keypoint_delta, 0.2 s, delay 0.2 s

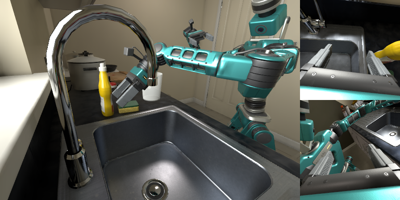R 321 -18 924, 23 29 -93, -95 27 -15, 94. L -107 174 464, -68 67 -28, -36 4 93, 92. Camera 1208, 0 37 93, 100 0 0

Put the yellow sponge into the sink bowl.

R500500500 L509510583523519527503523520
